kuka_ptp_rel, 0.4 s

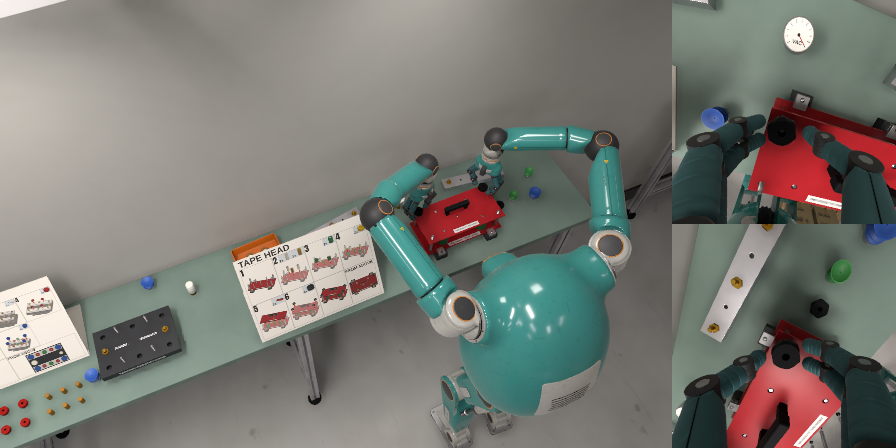R joints 104 56 -88 94 -77 79 27, 496 -151 978, 0 1 -100, -86 -51 -1, 39, tips 0 -28 145, 12 28 146, -12 28 146. L joints 116 46 -103 91 -69 70 -13, 493 89 977, 2 1 -100, 26 -96 0, 40, tips 0 29 145, 12 -28 146, -12 -28 146. Torso joints 475. Base. Camera -490 720 2639, 52 -18 -83, -38 -93 -4

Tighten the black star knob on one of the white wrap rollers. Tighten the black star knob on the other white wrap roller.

R: PTP_REL {A1 -2.23, A2 0.32, A3 4.04, A4 0.68, A5 -1.90, A6 2.40, A7 -49.15}
R: GRIP(38.8)
L: PTP_REL {A1 4.60, A2 -1.02, A3 -5.96, A4 0.14, A5 4.26, A6 -3.34, A7 48.21}
SET_torso({t1 -1.4})
